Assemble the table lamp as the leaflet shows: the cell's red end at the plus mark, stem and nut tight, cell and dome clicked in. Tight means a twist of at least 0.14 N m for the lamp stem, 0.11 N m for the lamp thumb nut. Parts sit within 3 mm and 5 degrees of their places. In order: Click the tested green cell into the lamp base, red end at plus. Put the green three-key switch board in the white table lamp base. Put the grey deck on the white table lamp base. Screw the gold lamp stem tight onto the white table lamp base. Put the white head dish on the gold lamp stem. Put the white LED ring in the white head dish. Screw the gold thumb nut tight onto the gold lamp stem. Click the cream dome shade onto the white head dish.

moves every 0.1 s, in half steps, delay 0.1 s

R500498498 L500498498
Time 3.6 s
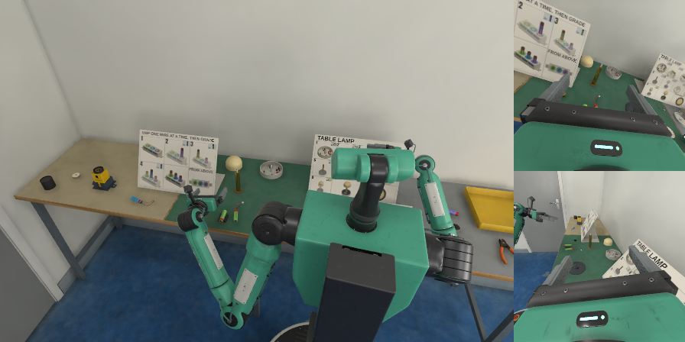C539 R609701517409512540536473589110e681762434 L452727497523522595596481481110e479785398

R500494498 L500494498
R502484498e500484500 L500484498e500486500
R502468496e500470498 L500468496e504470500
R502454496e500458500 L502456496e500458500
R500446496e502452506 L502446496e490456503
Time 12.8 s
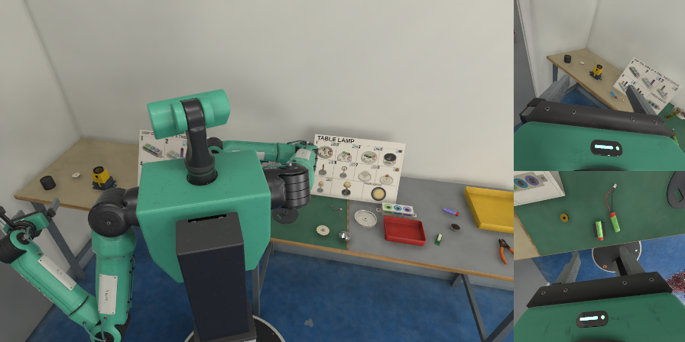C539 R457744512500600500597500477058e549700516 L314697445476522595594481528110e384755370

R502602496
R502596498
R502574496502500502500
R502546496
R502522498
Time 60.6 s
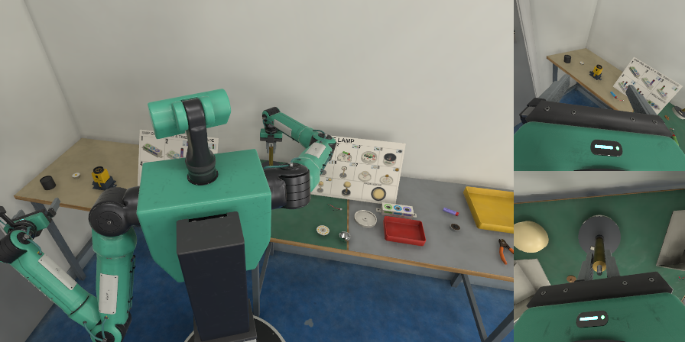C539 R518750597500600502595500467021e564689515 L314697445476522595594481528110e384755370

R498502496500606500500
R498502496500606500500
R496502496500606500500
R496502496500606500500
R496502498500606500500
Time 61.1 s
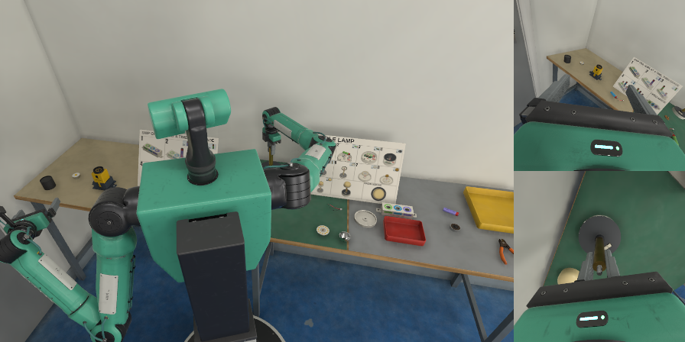C539 R519750597501600503526502404021e563692514 L314697445476522595594481528110e384755370

R496502498500606502500
R498502498502606502500
R498502498502606500500
R496502498500600500500
R498502500500564500500
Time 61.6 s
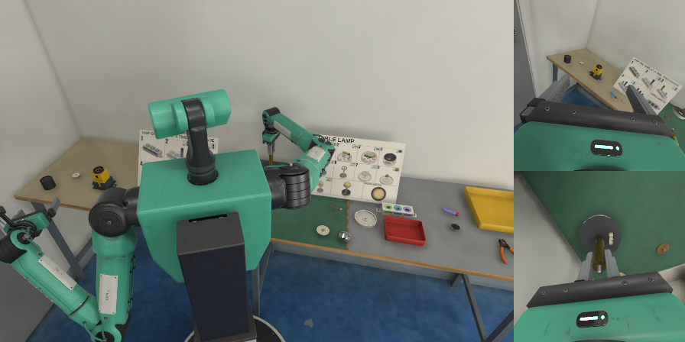C539 R518750597501600502444503417021e563694514 L314697445476522595594481528110e384755370

hold
hold
hold
R498502500502500500514
R498500500502492500511
R498500500500454500500
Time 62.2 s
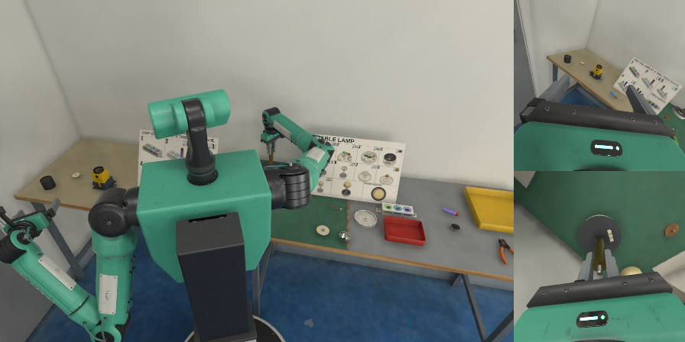C539 R518750597501600502429502429032e562695514 L314697445476522595594481528110e384755370

R498496498500414500500
R500496496500394500500
R502496496500392500500
R502498498500390500500
R500498498500390500500
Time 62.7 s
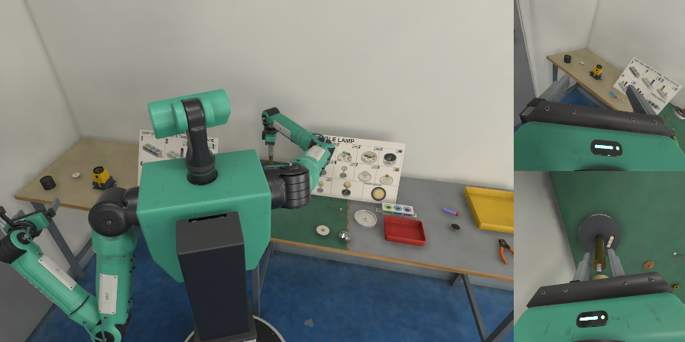C539 R518750597501600502494502400032e563693514 L314697445476522595594481528110e384755370

R500498498500392500500
R500496498500390500500
R500498498500390500500
R500498498500390500500
R500498498500390500500
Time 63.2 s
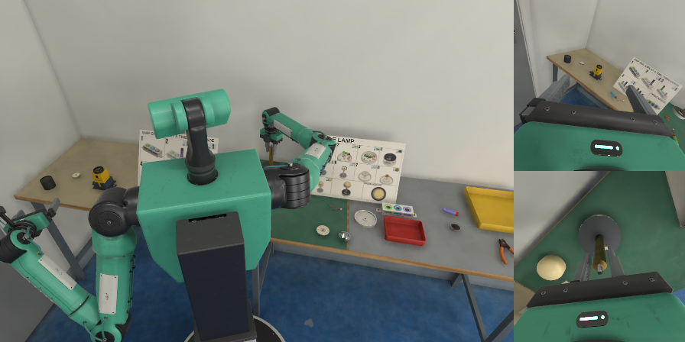C539 R518750597501600502587500450032e564690515 L314697445476522595594481528110e384755370

R500496498500390500500
R500498498500390500500
R500498498500390500500
R500498498500390500500
R500498498500390500500
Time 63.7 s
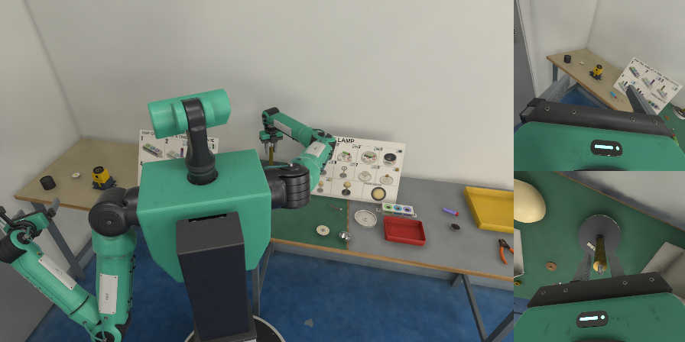C539 R518750597501600503592498538032e564688515 L314697445476522595594481528110e384755370

R500498498500390500500
R500498498500390500500
R500498498498390500500
R502498496498390500500
R500498498500390500500
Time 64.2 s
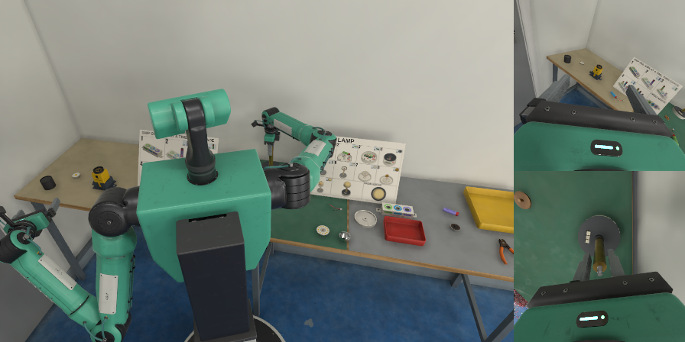C539 R518750597501600502506498600032e564685516 L314697445476522595594481528110e384755370

R500496498500392500500
R500496498500390500500
R502498498500390500500
R502498498500390500500
R500498498500390500500
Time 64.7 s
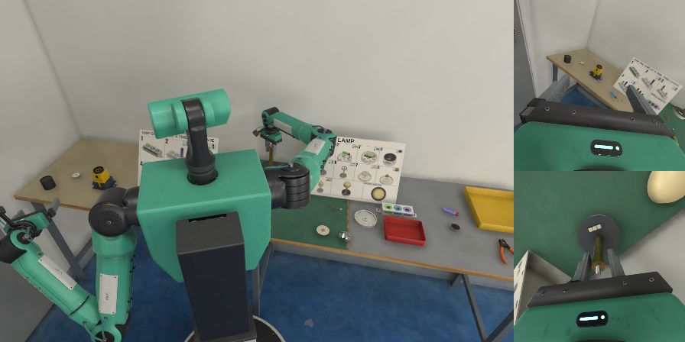C539 R518750597501600503418499558032e565684516 L314697445476522595594481528110e384755370

R500498498498390500500
R500498498498398500500
R500498498500436500500
R500498498502476500500
hold
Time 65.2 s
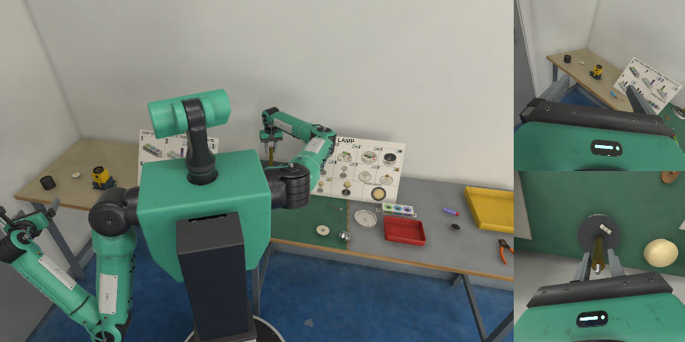C539 R518750597501600502401501483032e565683516 L314697445476522595594481528110e384755370

R502498498500500500468
hold
hold
R498498496
R498498496500508500500
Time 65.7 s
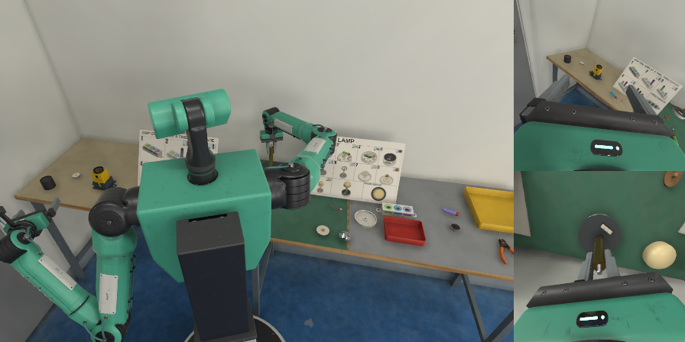C539 R518750597500600502402501482021e565683516 L314697445476522595594481528110e384755370

R498498498500546500500
R498498498500586500500
R498500496500606500500
R498500496500610500500
R498500498500610500500
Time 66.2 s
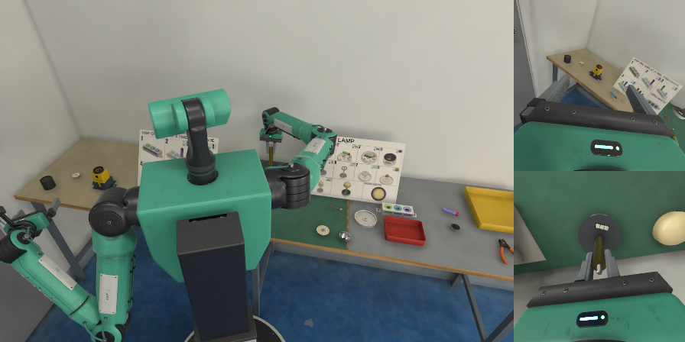C539 R518750597501600502410500543021e565684516 L314697445476522595594481528110e384755370

R498502498500610500500
R498502498500610500500
R498502498500610500500
R498502498500610500500
R498502498502610500500
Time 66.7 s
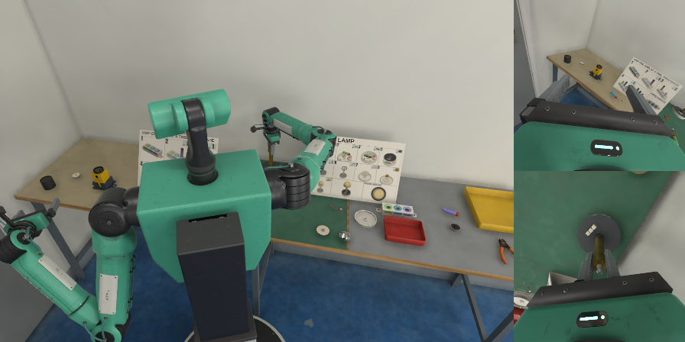C539 R518750597501600502489498599021e564685516 L314697445476522595594481528110e384755370

R498502498502610500500
R498502498502610502500
R498502500502610500500
R498502500500610500500
R498502500502612500500
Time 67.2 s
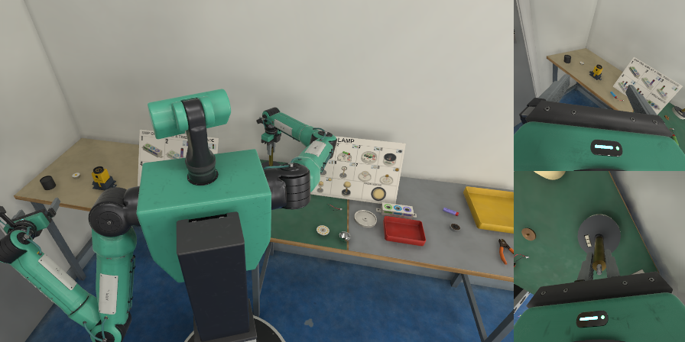C539 R518750597501600502571498570021e564687515 L314697445476522595594481528110e384755370

R498502500502610500500
R498502500502610500500
R498502500502610500500
R498502500502610500500
R500502500502610500500
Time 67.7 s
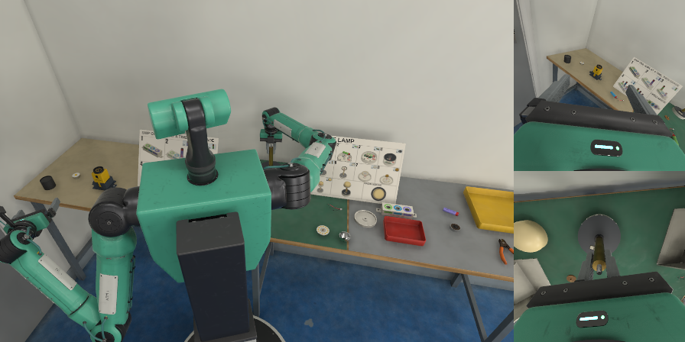C539 R518750597501600502594500466021e564689515 L314697445476522595594481528110e384755370

R500502500502610500500
R500502500502612500500
R500502500502610500500
R500502500502610500500
R500502500500610500500
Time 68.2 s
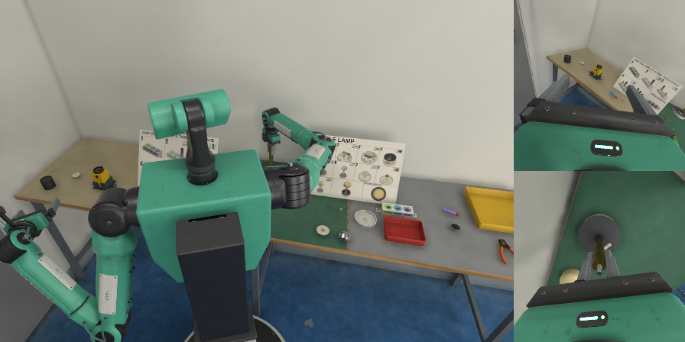C539 R518750597501600502521502402021e563692514 L314697445476522595594481528110e384755370

R500502498500610500500
R500502498502610500500
R500502498500604500500
R500502498500566500500
hold
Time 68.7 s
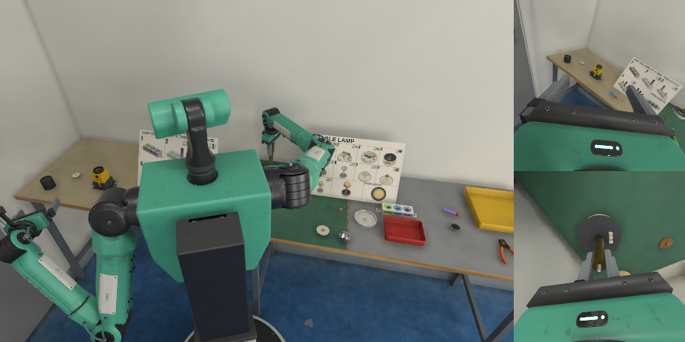C539 R518750597501600502432502427021e562694514 L314697445476522595594481528110e384755370

R500502498500504500500
hold
hold
R500500498500498500514
R500498498500492500511
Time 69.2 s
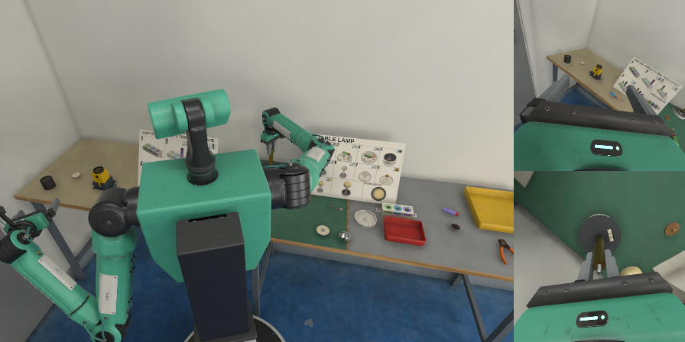C539 R518750597501600502429502430021e562694514 L314697445476522595594481528110e384755370

R500498498500454500500
R500496498502414500500
R502496498502394500500
R502498498500390500500
R500498498500390500500
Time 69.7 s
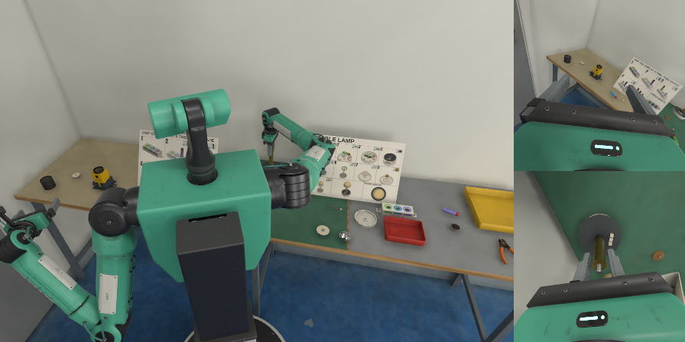C539 R518750597501600503473503404032e563693514 L314697445476522595594481528110e384755370

R500498498500390500500
R500498498500390500500
R500498498500390500500
R500498498500390500500
R500498498500390500500
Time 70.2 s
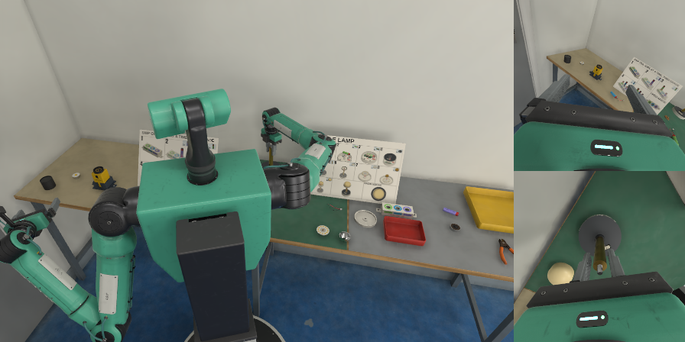C539 R518750597500600502575501434032e564690515 L314697445476522595594481528110e384755370

R500498498500390500500
R500498498500390500500
R500498498500390500500
R500498498500390500500
R500496498500390500500
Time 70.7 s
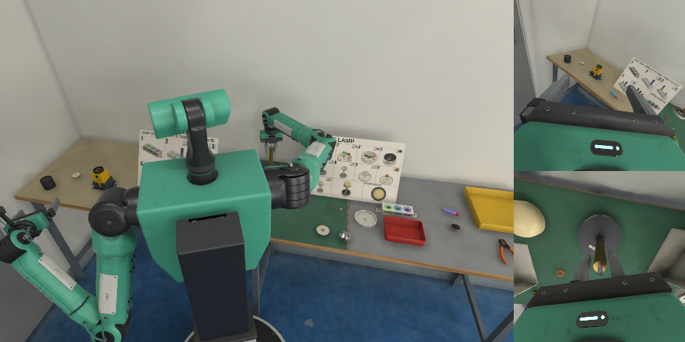C539 R518750597501600502596499529032e564687515 L314697445476522595594481528110e384755370

R500496498500390500500
R500498498500390500500
R500498498500390500500
R500498496500390500500
R500498496500392500500
